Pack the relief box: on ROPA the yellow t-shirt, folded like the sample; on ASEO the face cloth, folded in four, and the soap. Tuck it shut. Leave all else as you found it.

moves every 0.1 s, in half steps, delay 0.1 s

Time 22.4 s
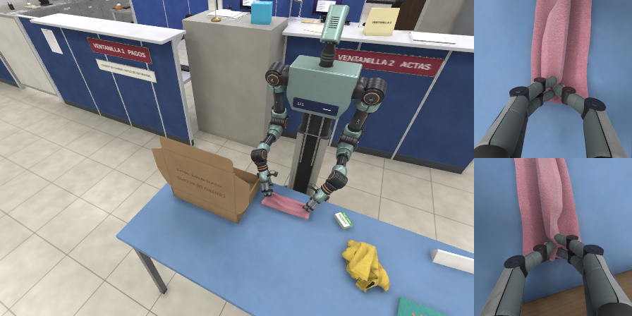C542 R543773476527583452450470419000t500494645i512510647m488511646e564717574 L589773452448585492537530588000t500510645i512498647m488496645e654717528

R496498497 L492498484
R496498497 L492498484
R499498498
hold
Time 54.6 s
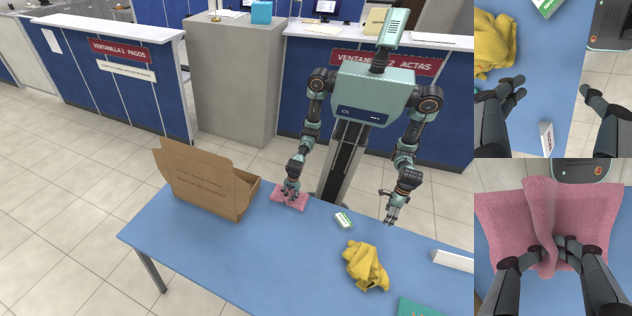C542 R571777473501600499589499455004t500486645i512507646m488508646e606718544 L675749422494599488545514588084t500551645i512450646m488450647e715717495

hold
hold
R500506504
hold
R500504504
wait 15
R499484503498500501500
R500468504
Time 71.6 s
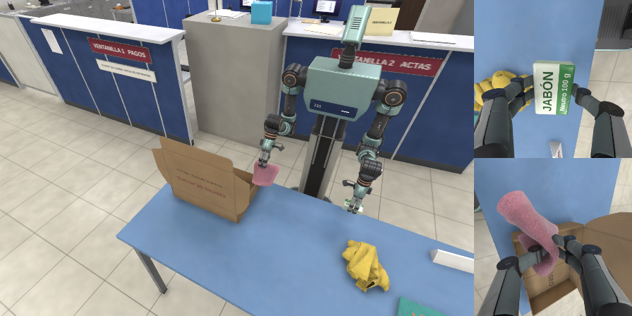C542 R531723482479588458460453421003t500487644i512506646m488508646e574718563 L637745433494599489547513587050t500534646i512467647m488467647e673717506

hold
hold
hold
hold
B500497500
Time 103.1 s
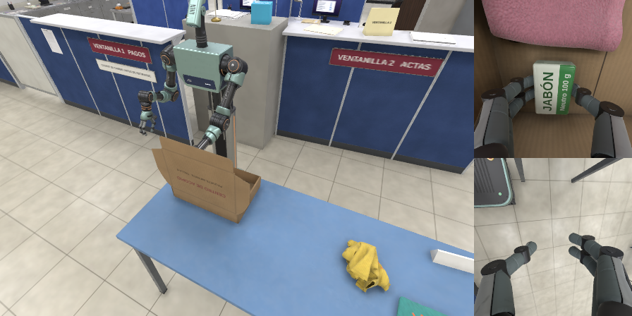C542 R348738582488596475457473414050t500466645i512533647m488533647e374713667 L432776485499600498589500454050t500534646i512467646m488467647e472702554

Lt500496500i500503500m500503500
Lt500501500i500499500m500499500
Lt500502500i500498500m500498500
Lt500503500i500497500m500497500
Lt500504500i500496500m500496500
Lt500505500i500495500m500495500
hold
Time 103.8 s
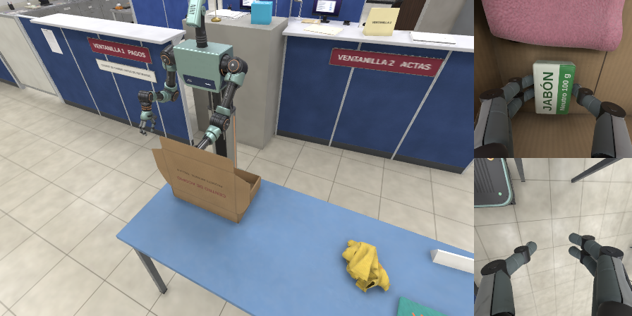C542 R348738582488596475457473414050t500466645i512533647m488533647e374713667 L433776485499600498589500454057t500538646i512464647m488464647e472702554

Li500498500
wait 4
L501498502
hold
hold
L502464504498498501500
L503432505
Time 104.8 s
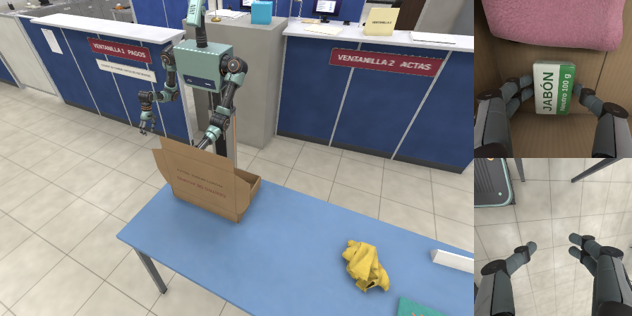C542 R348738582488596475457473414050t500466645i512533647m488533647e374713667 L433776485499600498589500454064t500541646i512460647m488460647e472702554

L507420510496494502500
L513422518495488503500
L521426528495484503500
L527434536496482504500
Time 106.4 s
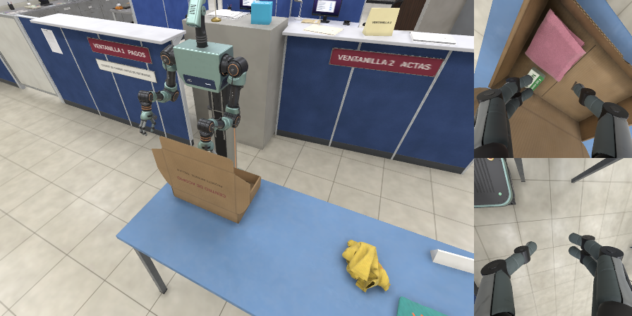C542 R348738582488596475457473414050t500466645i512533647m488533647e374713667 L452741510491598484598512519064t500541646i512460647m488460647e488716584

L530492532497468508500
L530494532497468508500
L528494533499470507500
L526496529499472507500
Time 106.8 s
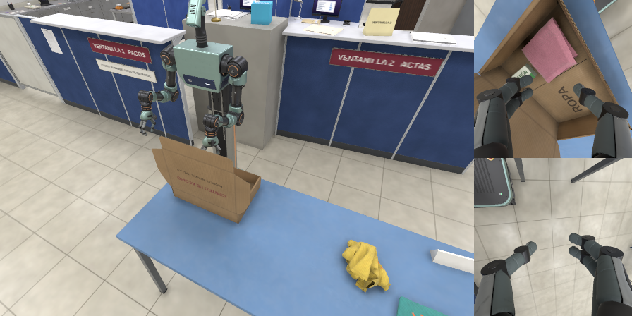C542 R348738582488596475457473414050t500466645i512533647m488533647e374713667 L458739516489597480590518541064t500541646i512460647m488460647e495718592

L516498519500482504500
hold
hold
hold
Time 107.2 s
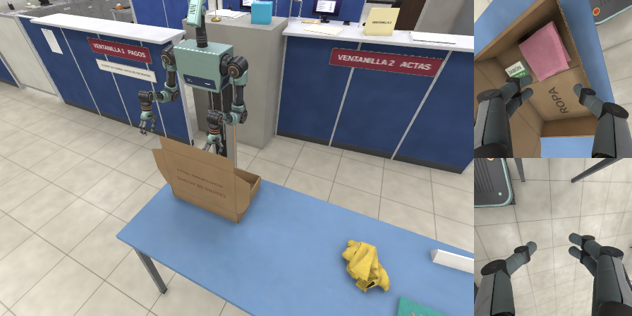C542 R348738582488596475457473414050t500466645i512533647m488533647e374713667 L461739520489597478583521552064t500541646i512460647m488460647e499718596

hold
B500503500
B500507500
B500513500
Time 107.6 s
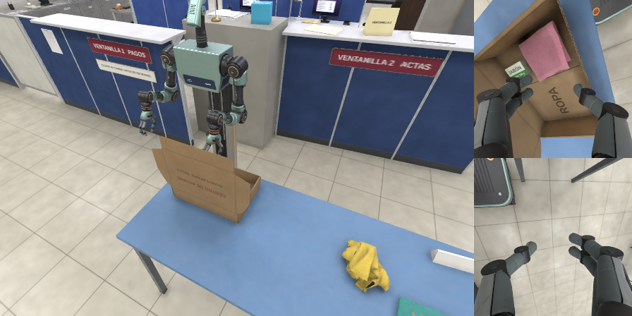C542 R348738582488596475457473414050t500466645i512533647m488533647e374713667 L461739520489597479583521552064t500541646i512460647m488460647e499718596

B501519500
L506500499 B501524500
B501529500
B501534500
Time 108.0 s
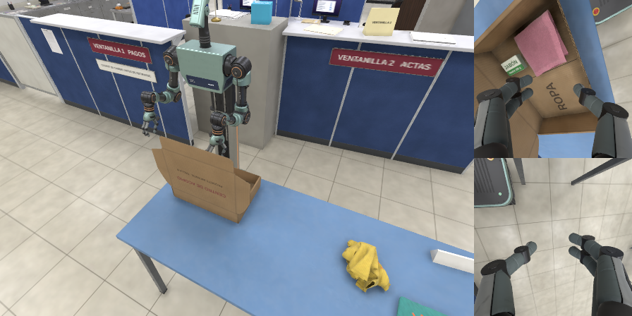C542 R355738579488596475457473414050t500466645i512533647m488533647e380713663 L467739517489597479583521552064t500541646i512460647m488460647e506718593

B501538500
B502543500
B502549500
B502553500
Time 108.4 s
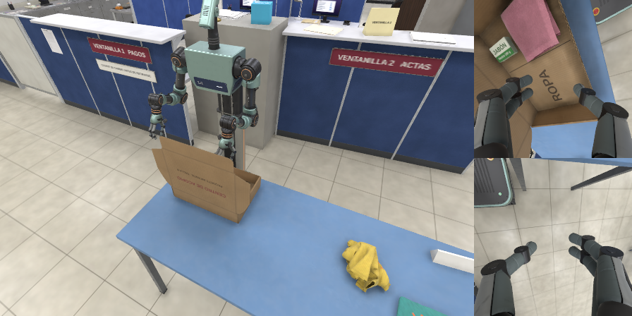C542 R369738571488596475457473414050t500466645i512533647m488533647e394713656 L481739509489597478583521552064t500541646i512460647m488460647e520718585

B501555500
B502559500
B502562500
B502565501
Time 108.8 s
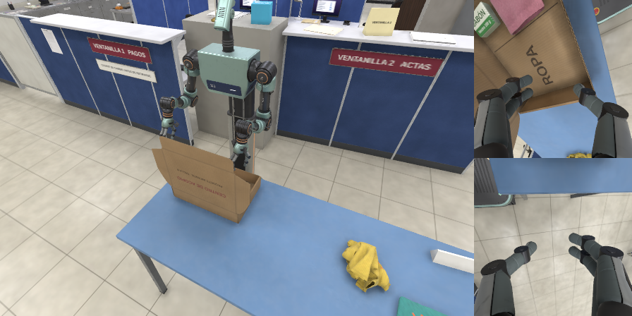C542 R390738559488596475457473414050t500466645i512533647m488533647e415713644 L502739498489597479583521552064t500541646i512460647m488460647e540718574

B502568501
B503570500
B503572500
B502575500
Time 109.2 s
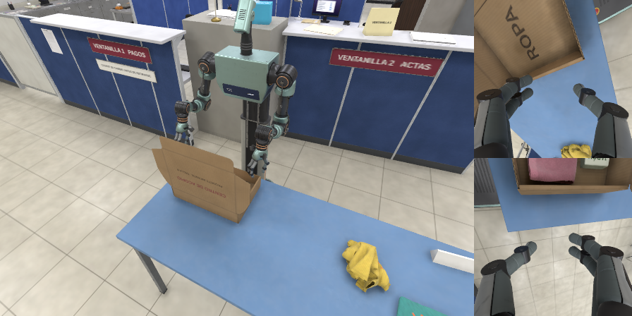C542 R415738545488596475457473414050t500466645i512533647m488533647e440713630 L528739484489597479583521552064t500541646i512460647m488460647e565718560

B502575500
B503575500
B503576500
B502575500
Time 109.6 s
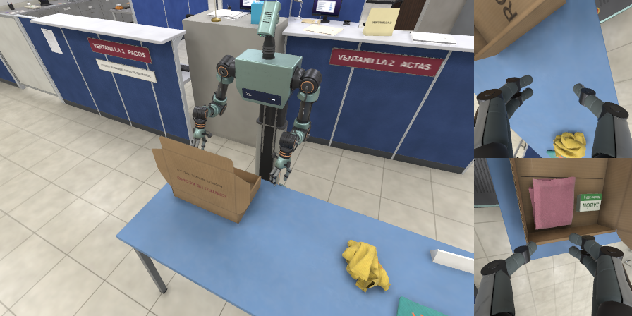C542 R443738530488596475457472414050t500466645i512533647m488533647e469713615 L556739468489597479583521552064t500541646i512460647m488460647e594718545

B502575500
B503574500
B503573500
B502573500
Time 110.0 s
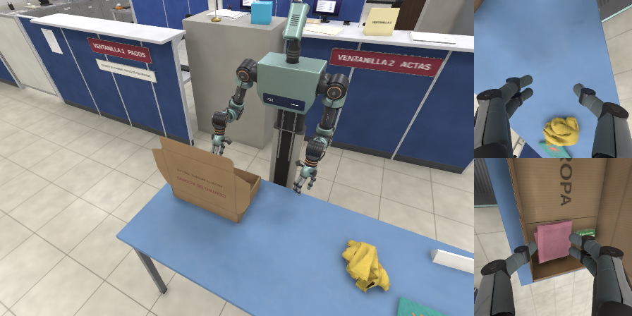C542 R472738515488596475457473414050t500466645i512533647m488533647e497713600 L584739453489597479583521552064t500541646i512460647m488460647e622718529

B502570500
B502568501
B502564501
B502562500
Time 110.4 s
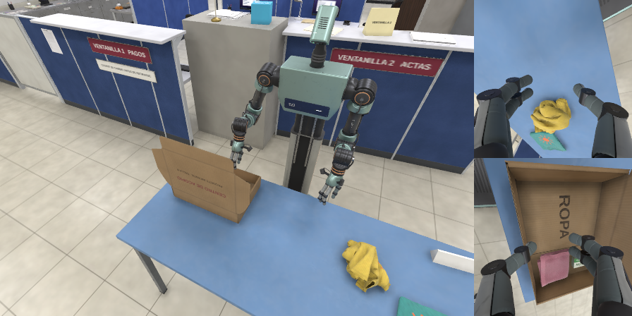C542 R498738500488596475457473414050t500466645i512533647m488533647e523713585 L611739438489597479583521552064t500541646i512460647m488460647e648718515

B502559500
B502554500
B502551500
B502546500
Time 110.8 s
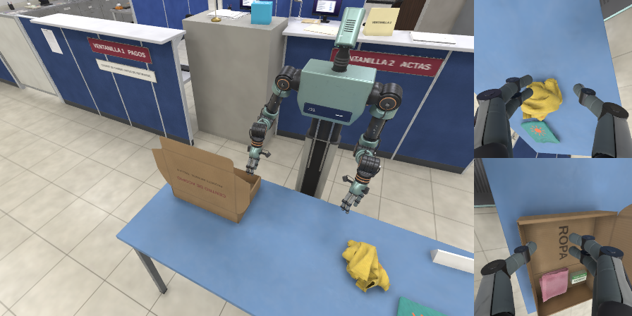C542 R521738488488596475457473414050t500466645i512533647m488533647e545713573 L633739426489597479583521552064t500541646i512460647m488460647e671718503

B501542500
B501538500
B501532500
B501527500
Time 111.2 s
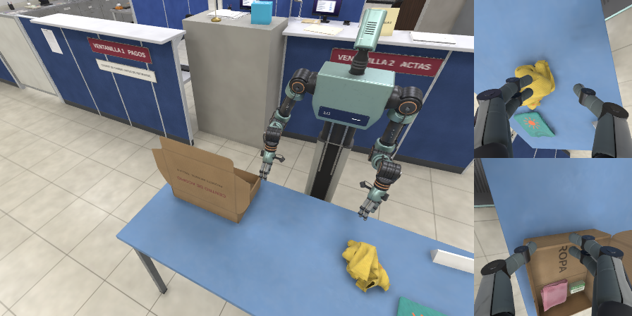C542 R537738479488596475457473414050t500466645i512533647m488533647e561713564 L649739418489597479583521552064t500541646i512460647m488460647e687718494

B501522500
B501517500
B500512500
B500506500
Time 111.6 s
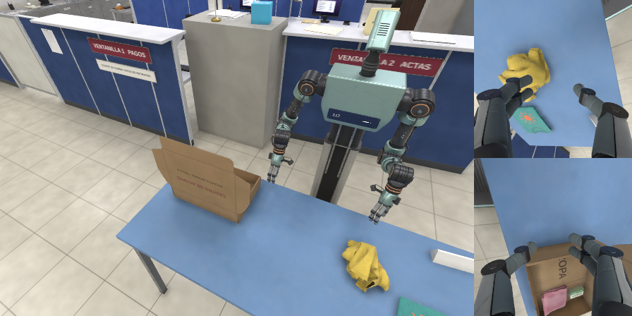C542 R545738474488596475457473414050t500466645i512533647m488533647e570713559 L658739413489597479583521552064t500541646i512460647m488460647e696718489

hold
hold
hold
L501498502
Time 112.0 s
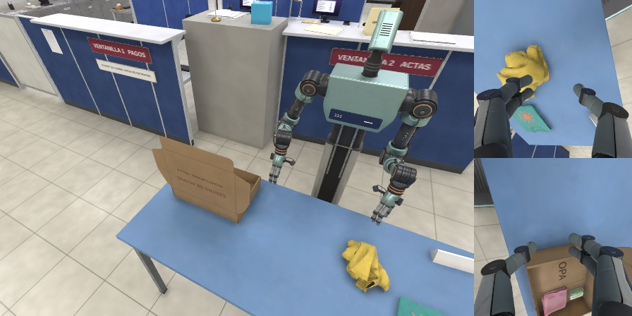C542 R547738474488596475457473414050t500466645i512533647m488533647e572713559 L659739412489597479583521552064t500541646i512460647m488460647e697718488

hold
hold
hold
hold
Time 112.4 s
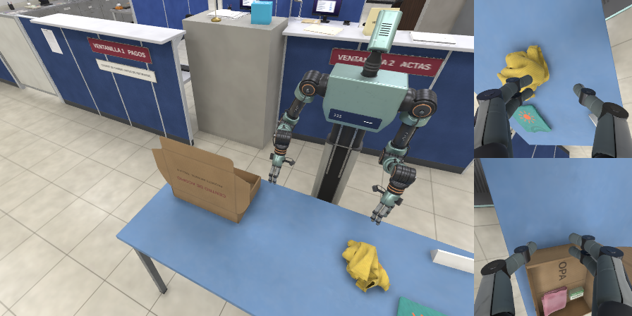C542 R546738474488596475457473414050t500466645i512533647m488533647e571713559 L659739412489597479583521552064t500541646i512460647m488460647e697718488

hold
L478500482501488502500t500499500i500501500m500501500
L455502460503478505500t500490499i500507499m500507499
L443502448504472507500t500497500i500503500m500503500
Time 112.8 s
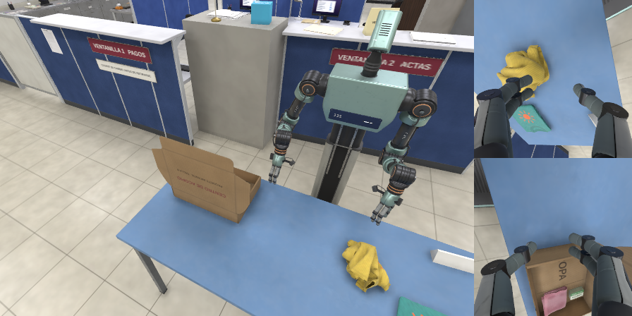C542 R547738474488596475457473414050t500466645i512533647m488533647e571713559 L658739411489597479581521555064t500541646i512460647m488460647e695718488

L446504451504472507500t500491498i500507499m500507499
L451506451501472506500t500501500i500500501m500501500
L454508449501472506500
L453510447501476506500
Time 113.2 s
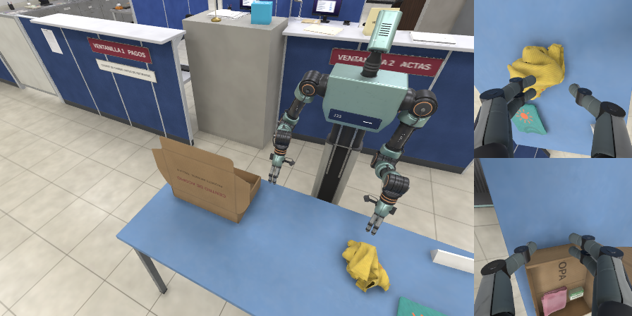C542 R546738473488596475457473414050t500466645i512533647m488533647e572713559 L646740400489597479567523571050t500534645i512466646m488466646e682716479

L457512445501482506500m500499500
L459518445502486504500
L462522445501488502500
L462524445499488503500
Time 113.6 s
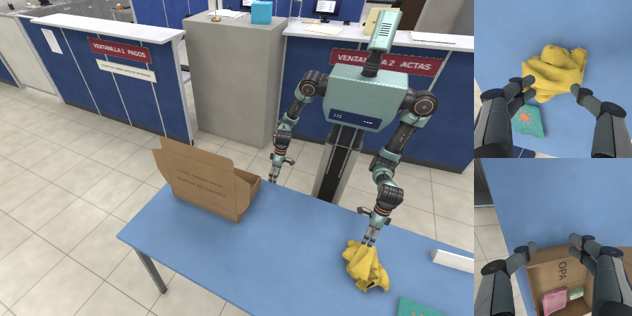C542 R546738474488596475457473414050t500466645i512533647m488533647e572713559 L636744388489597479555523580054t500536645i512464647m488465646e675713468

L464526446500488504500
L467530447500488504500
L470530450500488504500
L483518470
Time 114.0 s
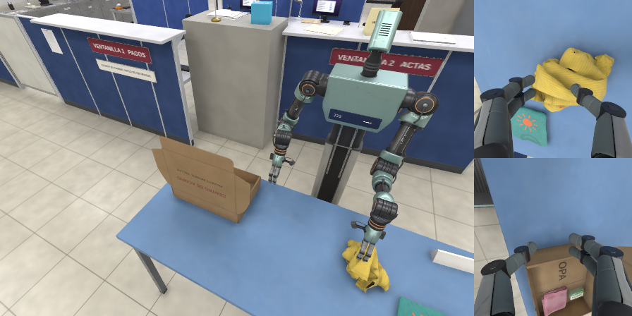C542 R546738474488596475457473414050t500466645i512533647m488533647e572713559 L628750376489597479547524585055t500536645i512464647m488465646e671708457

L495506489
hold
hold
hold
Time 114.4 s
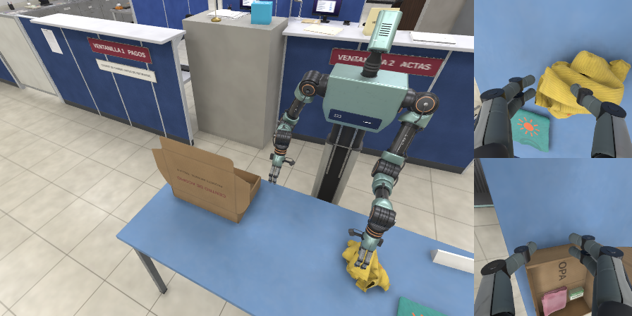C542 R546738474488596475457473414050t500466645i512533647m488533647e572713559 L625753372489597479544524586055t500536645i512464647m488465646e670706454

hold
B504501500
B516504499
B530508499
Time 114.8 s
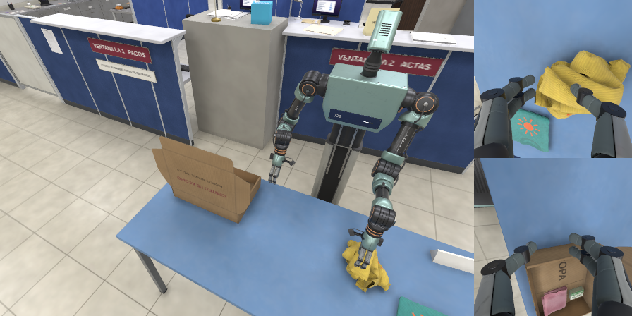C542 R546738473488596475457472414050t500466645i512533647m488533647e571713559 L625752372489597478544524586055t500536645i512464647m488465646e670706453

B538511499
B535510499
B522506499
hold
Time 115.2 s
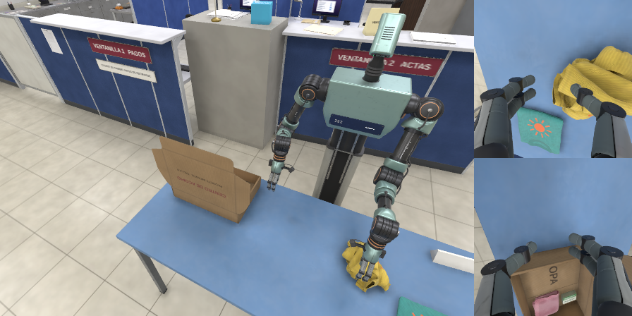C542 R543738459488596476457473414050t500466645i512533647m488533647e569713545 L622753357489597479544524586055t500536645i512464647m488465646e667706439

hold
hold
hold
hold
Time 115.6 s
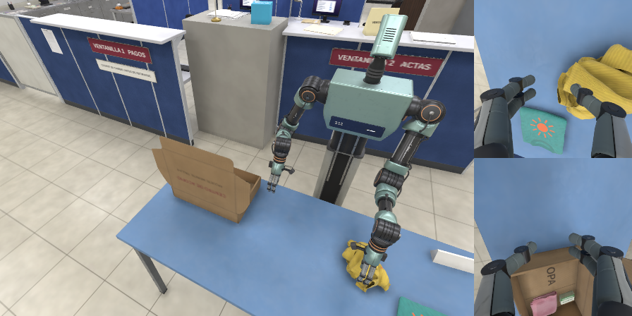C542 R544737460488596475457472414050t500466645i512533647m488533647e568713544 L622752358488597478544525586055t500536645i512464647m488465646e667706439

hold
hold
hold
hold
